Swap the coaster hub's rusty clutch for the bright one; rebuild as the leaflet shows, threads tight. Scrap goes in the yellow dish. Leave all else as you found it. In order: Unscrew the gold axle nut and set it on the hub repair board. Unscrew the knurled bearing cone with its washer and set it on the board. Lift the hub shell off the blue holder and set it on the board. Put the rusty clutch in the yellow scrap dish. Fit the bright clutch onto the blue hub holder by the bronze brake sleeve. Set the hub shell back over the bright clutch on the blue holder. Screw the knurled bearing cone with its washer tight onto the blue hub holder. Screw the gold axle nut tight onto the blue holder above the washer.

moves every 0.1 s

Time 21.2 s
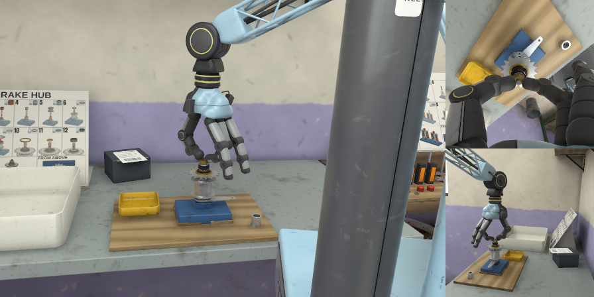C515 R493571482500600500579500439009t500482659i530599675m500514661r470595676e588455435

R500500500
hold
Rt500506496i500499500m500491495
Rt500503498m500496498
R499500501500501500500t500499500i500501500m500500501
R499500501500514500500i500501500m500501500
R499501501500532500500t500498500m500501500
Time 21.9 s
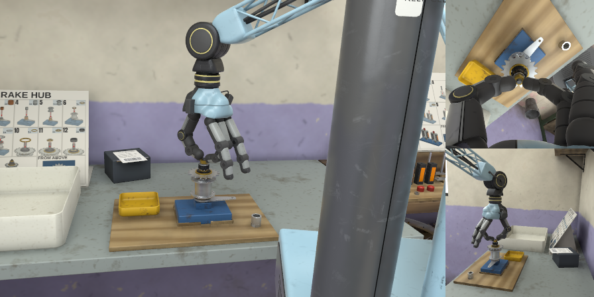C515 R493571483500600500575500434010t500481659i530600675m500515661r470595676e588455434

R500501500500545500500m500501499
R500500499500548500500t500497500m500502499
R500500499500548500500t500495500i500504497m500506499r500505498
R500500500500549500500t500497500i500513492r500517491e483486490
R500500500500550500500i500519487m500504500r500520489
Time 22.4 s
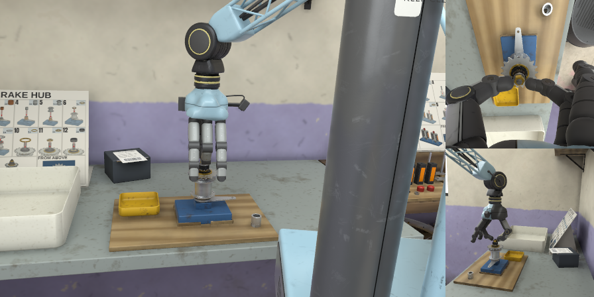C515 R493571483500600500502500400020t500477659i530603673m500520660r470600674e580447428

R500499500499550500500t500500499m500501500r500519488
R500499500500550500500i500513490m500499500r500514489
R500499500500550499500i500509493r500510492
R500500499500550499500
R500500500500549500500i500503497
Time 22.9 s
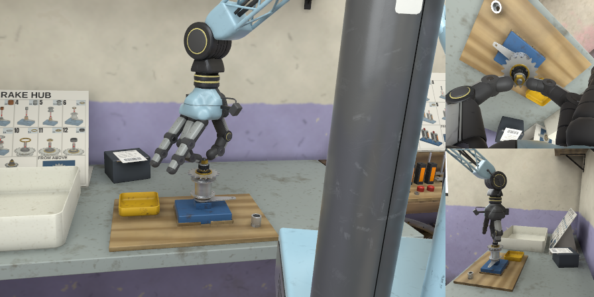C515 R493571483500600500423500436020t500477658i530624658m500521660r470624658e570440421

R500500500500549500500i500501499r500501499
R500499500500550500500
R500500500500550500500
R500500500500550500500
R500500500500550500500r500502498
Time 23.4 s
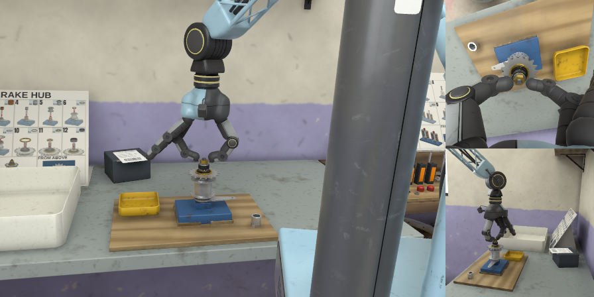C515 R493571483500600500401500511020t500477658i530625657m500521660r470623659e560436415

R500499500500550500500
R500499499500549500500
R500500500500549499500r500503497e485497492
R500500500500550499500
R500500500500550500500
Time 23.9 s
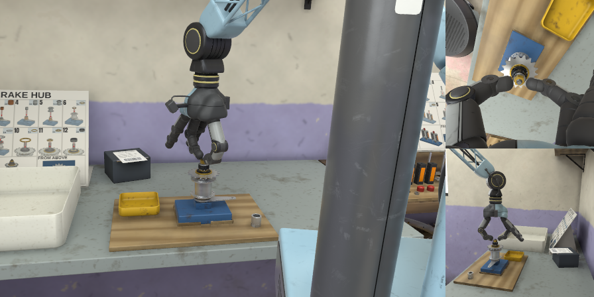C515 R493571483500600500453500589020t500477658i530625657m500521660r470622659e551433410

R500500500500550500500
R500500500500549500500
R500500500500549500500
R501500499500550500500
R501499500500550499500
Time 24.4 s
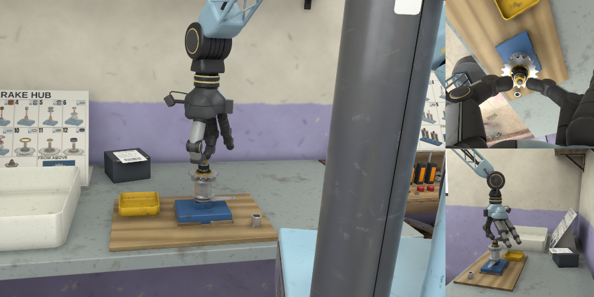C515 R493571483500600500531500595020t500477658i530625657m500521660r470622659e543432405

R500500500500550499500
R500500500500550500500
R501500499500550500500
R501499500500549499500
R499500500500549499500
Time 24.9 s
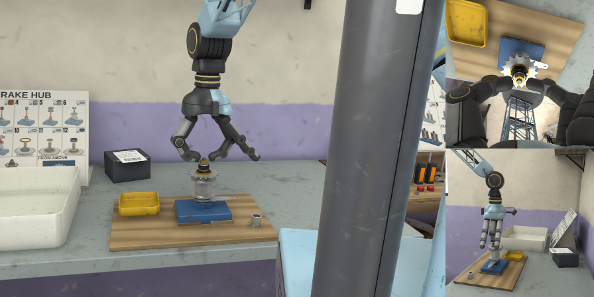C515 R493571483500600500596500527020t500477658i530625657m500521660r470622659e534432400

R499500500500550499500
R500500500500550500500
R501500500500550500500
R500500499500542500500
R500500499500524499500
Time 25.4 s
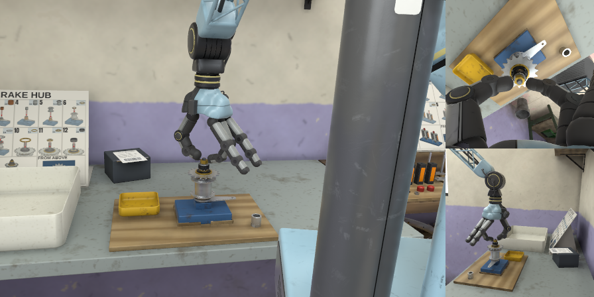C515 R493571483500600500583500444020t500477658i530625657m500521660r470622659e525433395

hold
hold
hold
Rt500502500m500497500r500502498
Rt500505500m500495500
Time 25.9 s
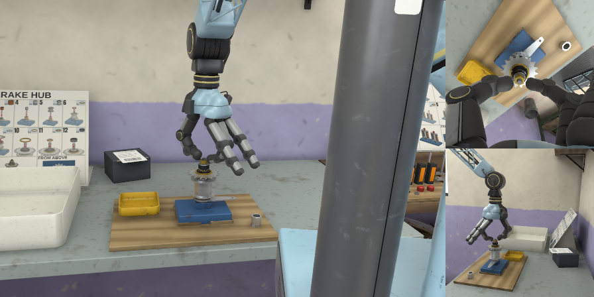C515 R493571483500600500579500439018t500478658i530625657m500519660r470622660e524434394

R501500500500499500500
Rt500504500m500495500r500503497
Rt500503500m500495500
R501500499500499500500t500498500m500495500
Rt500500499i500499501m500498499r500503497
R500500500500496500500t500503498i500494505m500495497r500501499
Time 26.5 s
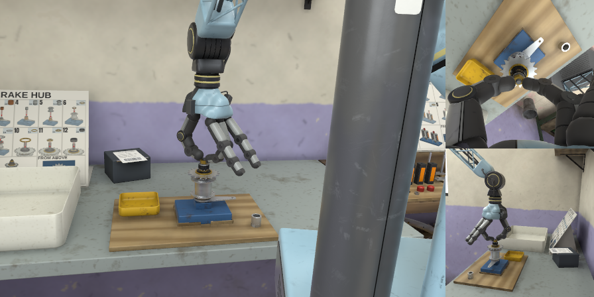C515 R493571482500600500580500440010t500480658i530625657m500514660r470621661e524433394

R500500500500480500500t500505497i500493506m500495496r500497503
R500500501500462501500i500493506r500495504
R501500501500452501500t500506497i500492506m500492496r500494504
R501500501500450501500i500492506m500491496r500494504
R501500501500450500500t500506497i500492506r500493505
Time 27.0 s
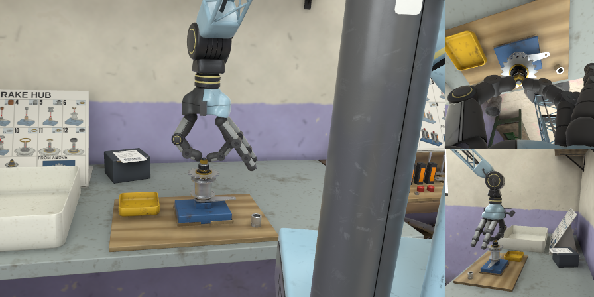C515 R493571483500600500600500498010t500481658i530614666m500514660r470613666e531432398

R500500501500450500500i500492505r500492505
R500500501500450500500i500492505r500492505
R500500501500450501500i500493504r500493504
R500500500500450501500i500493504r500493504
R500500500500451501500
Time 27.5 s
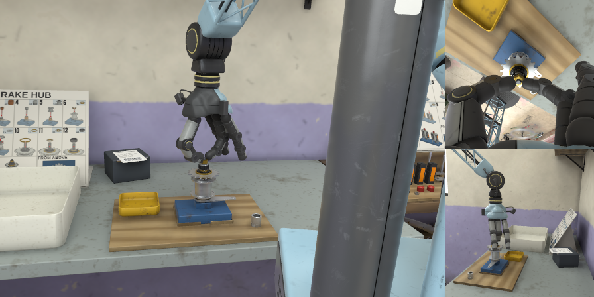C515 R493571483500600500570500571010t500481658i530604672m500514660r470604672e539432403

R500500500500451500500i500495502r500495502
R500500500500450500500
R500500500500450500500i500497501r500497501e521503512
R500500500500450501500i500496502r500496501
R500500500499450501500
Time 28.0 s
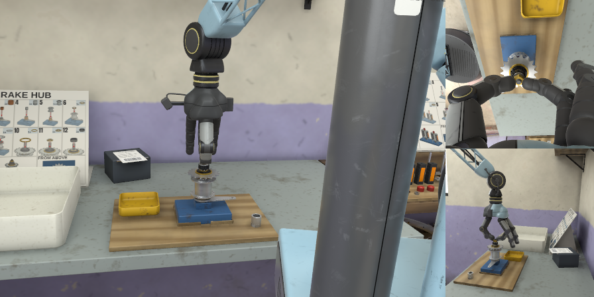C515 R493571483501600501489500599010t500481658i530598675m500514660r470598675e549433408

R500500500499450500500
R500500500500451500500
R500500500500451501500
R500500500500450501500
R500500500500450500500
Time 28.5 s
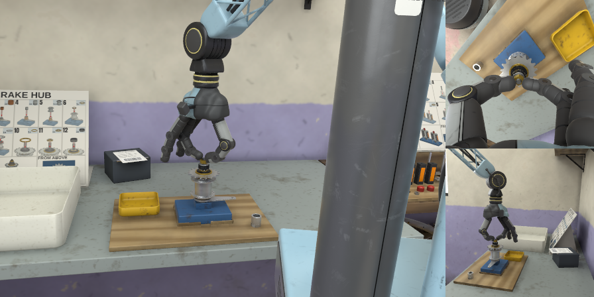C515 R493571483500600500416500554010t500481658i530595677m500514660r470594676e557435414

R500500500500450500500
R500500500500450500500
R500500500500450500500
R500500500500451500500
R500500500499451500500
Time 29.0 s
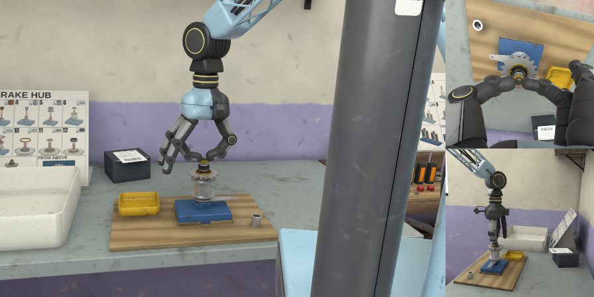C515 R493571483500600501408501461010t500481658i530595677m500514660r470594676e566438419

R500500500499450500500
R500500500500450501500
R501500500500450501500
R501500500500450500500
R501500500500450500500e521515514
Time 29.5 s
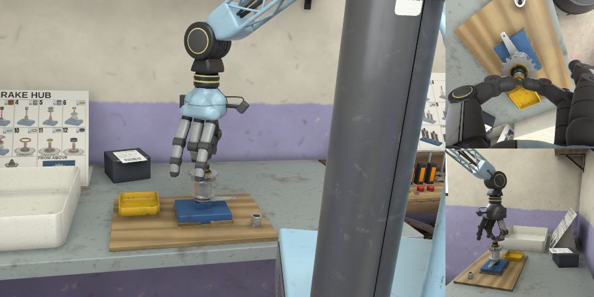C515 R493571482500600500473500404010t500481658i530595677m500514660r470594676e576444426

R501500500500450500500
R501500500500450500500
R501500500500451500500
R501500500500452500500
R501500500500453500500
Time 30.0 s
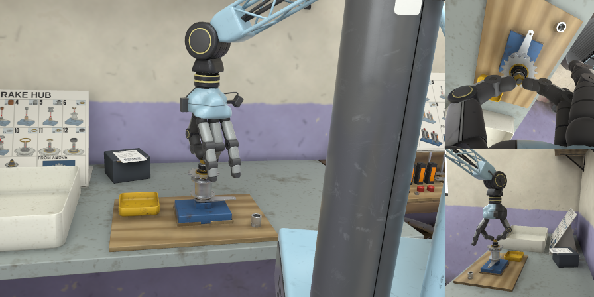C515 R493571482500600500550500413010t500481658i530595677m500514660r470594676e585452432

R501500500500465500500
hold
hold
hold
R500500500t500504498m500494497
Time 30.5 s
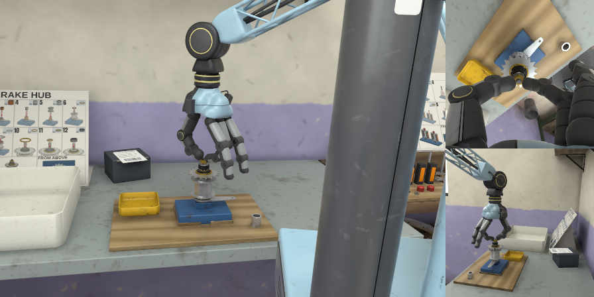C515 R493571482500600500579500439010t500481658i530595677m500514660r470594676e588455435

R499500501500504500500t500501499m500498499
R499500501500519500500t500499500m500501500e495496498
R499500501500536500500
R500500500500546500500t500498500m500501500
R499500500500548500500t500498500
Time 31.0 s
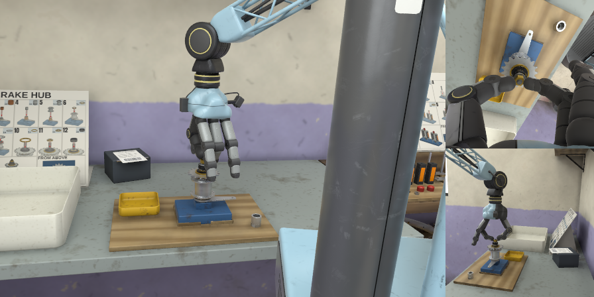C515 R493571483500600500547500412012t500481658i530595677m500516661r470594676e585451432

R499499500500549500500t500495500i500504498m500504499r500504498
R500500501500550500500t500496500m500505499
R501500500500550500500m500505499
R500500499500549500500t500499500i500514492m500502500r500515493
R500499500500550500500i500519489r500518490
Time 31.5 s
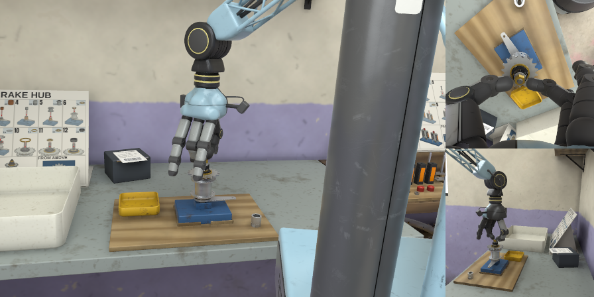C515 R493571483500600500454500411021t500477658i530604672m500521660r470605671e575443425

R500500500500550500500i500519488r500516490
R501499500500550500500t500501500i500515489r500514489e484491489
R501500499500549500500i500509492r500511492
R501499500500550500500r500508494
R500500500500550499500i500503497r500504497
